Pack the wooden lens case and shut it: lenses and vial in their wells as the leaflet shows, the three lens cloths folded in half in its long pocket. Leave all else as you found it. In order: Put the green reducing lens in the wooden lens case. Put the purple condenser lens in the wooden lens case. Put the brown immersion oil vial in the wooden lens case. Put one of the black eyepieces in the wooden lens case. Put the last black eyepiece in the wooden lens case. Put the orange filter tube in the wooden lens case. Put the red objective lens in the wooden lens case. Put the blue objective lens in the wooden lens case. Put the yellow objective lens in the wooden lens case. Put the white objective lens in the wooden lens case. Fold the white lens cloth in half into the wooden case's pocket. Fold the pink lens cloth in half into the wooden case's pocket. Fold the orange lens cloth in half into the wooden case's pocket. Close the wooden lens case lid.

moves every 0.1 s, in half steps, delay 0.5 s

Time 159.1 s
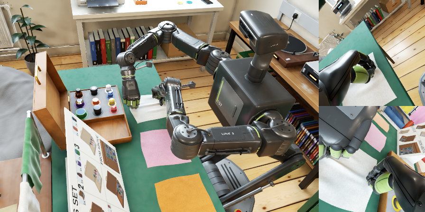C544 R487711463500600499529500404000t516541621i523547624m505540621r490543556l478542551e522658544 L520712472500600500530500405000t519443617i523436624m506457620r490457556l478458551e533659373

Ri496486493 Li499511497
Lm500504498
Rm499493495
R502498499t503522489 Lt500487493i498511496
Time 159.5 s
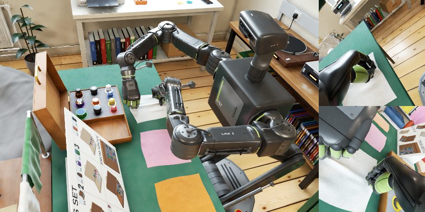C544 R487711464500600499529500404000t516542621i522547625m505539621r490543556l478542551e522658544 L520712472500600500530500405000t518442617i523436624m505459620r490457556l478458551e533659373

R502494499 L503494501
R502490499t503523489 L502490499
R502484499 L502484499i499512496m500503498
R504480498 L504482498
R504480498i494486493 L504482498
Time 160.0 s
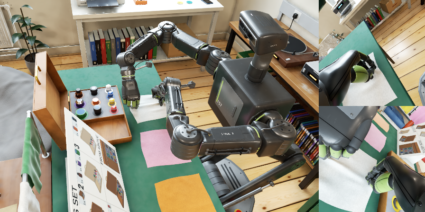C544 R487711463500600499529500404000t516542622i524546624m505539621r490543556l478542551e522658544 L520712472500600500530500405000t518441617i524436624m505461619r490457556l478458551e533659373

R502484499i495489494m500497496 L502484499
R502488499t501514493i497493496m500501498r500501498l500501498 L502486499
R502490499t500506497i498497498m500504501
Rt499496501i499500500m500507503r500501498 L502496499
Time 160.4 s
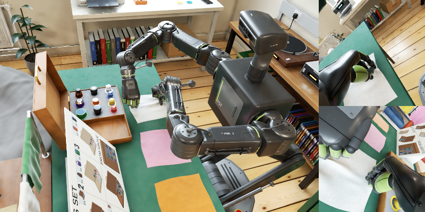C544 R487709463500600499529499404000t516543622i524547625m505539621r490543556l478542551e522657544 L520710472500600500530500405000t517440617i523436624m505461619r490457556l478458551e533658373

Rt498493502i499501501m500507504r499500500l500499500
Rr500499502l501499502
Rt498495501r500498504l501498504
Rt499497500
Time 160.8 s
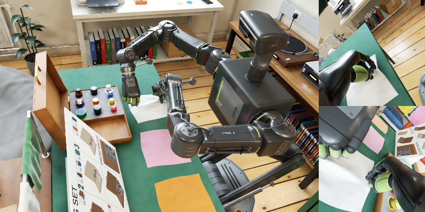C544 R487707463500600499529500404000t516544621i525548625m505542621r490543555l478542550e522656544 L520707472500600500530500405000t517440617i524436624m505461619r490457556l478458551e533657373

Rt499491501i501509501m501510502r500499504l501499503
Rt500480502i502523502m501524502r500499504l501499504
Rt500475501i501532501m500526501l500499503
Rt500480500i500523499m500524499
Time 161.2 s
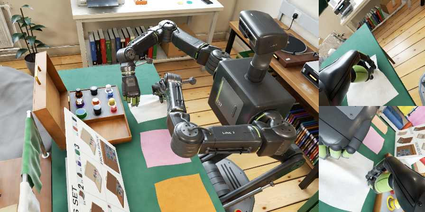C544 R487706463500600499529500404000t515538623i524550626m505549625r490543556l478542551e522656544 L520707472500600500530500405000t517440617i524436624m505461619r490457556l478458551e533657373

Ri498514498r500500502l500500502
Rt501497500i498505498
R502498499r500500502
Rr500500502l500500502
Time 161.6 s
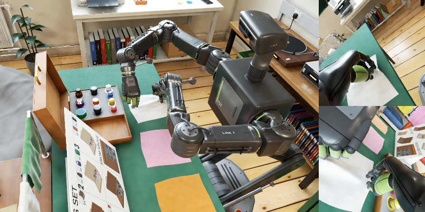C544 R487706463500600499529500404025t514525624i525564628m506565627r490541561l479540555e522656544 L520707472500600500530500405000t517440617i524436624m505461619r490457556l478458551e533657373

hold
hold
Rr500499501
hold
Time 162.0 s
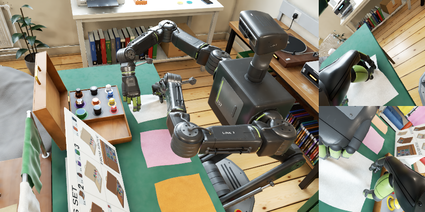C544 R487706463500600499529500404058t515510624i524583626m506583626r490541563l478540558e522656544 L520707472500600500530500405000t517440617i524436624m505461619r490457556l478458551e533657373

hold
R505508497
R506516494
R506518494502500499500
R504514498
R502510499
R502508499
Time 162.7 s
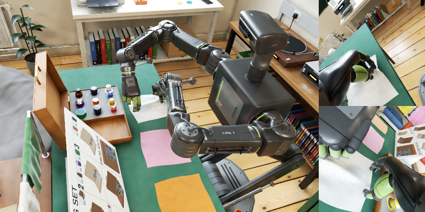C544 R487707463500600499529500404058t515510624i523584625m506583626r490540566l478540559e522657544 L520707472500600500530500405000t517440617i524436624m505461619r490457556l478458551e533657373

hold
R503504501
hold
hold
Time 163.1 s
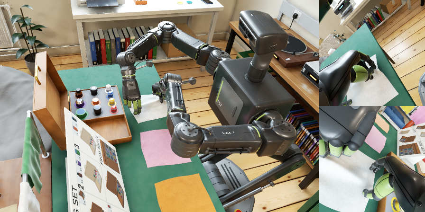C544 R487711463500600500529500404058t515510624i523584625m506583626r490540566l478540559e521658544 L520707472500600500530500405000t517440617i524436624m505461619r490457556l478458551e533657373

Rt500512500i500488500m500488500
Rt500513500
Ri500488500m500495500
Rt500499500m500505500
Rt500500499i500499500m500499500
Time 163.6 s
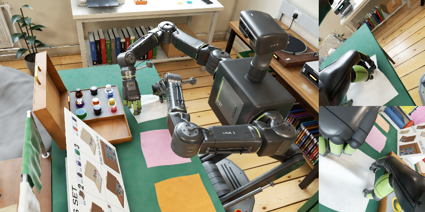C544 R487711463500600500529500404058t515510624i523584625m506583625r490540566l478540559e521658544 L520707472500600500530500405000t517440617i524436624m505461619r490457556l478458551e533657373

Rt501512498i500495498m500491498r500500499l501500499
Rt502525495i499489497m500484497r500500497l501500497
Rt503533491i499486496m500481495
Rt502528491i499487497m500486496r500500497
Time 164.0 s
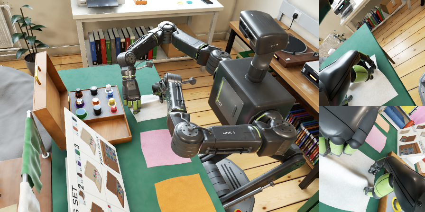C544 R487711463500600500529500404042t515517625i523570626m506577625r490540566l478540559e521658544 L520707472500600500530500405000t517440617i524436624m505461619r490457556l478458551e533657373

Rt501513496i499491498m500491498r500500497l501500498
Rt500501501i499495500m500497501l501501498
Rt499497502i500497500m500501502r500500497l500500498
Rt499495503i500497501m500501502r500500497l500500498
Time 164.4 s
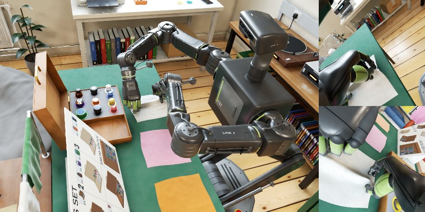C544 R487712463500600500529500404009t517537620i523560623m506563622r490540563l479540557e521658544 L520707472500600500530500405000t517440617i524436624m505461619r490457556l478458551e533657373

Rl500500498
Rt500496502m500500501r500501498l500501498
hold
Rt500497501i501500500m500500501r500502500
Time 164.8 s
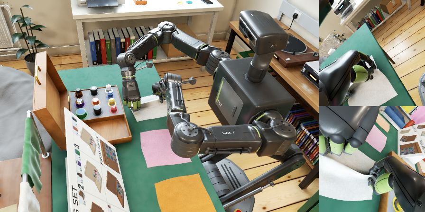C544 R487712463500600500529500404000t517543619i522556623m506556622r490540560l479540555e521658544 L520707472500600500530500405000t517440617i524436624m505461619r490457556l478458551e533657373

Rt499496501m500501501l500500501
Rt499489502i501515501m500510502r500499504l501498507
Rt499489502i501517501m500512501r500498505
Rt499489502i500518501m500512501r500498504l500499505
Rt500490502i500512501m500509501
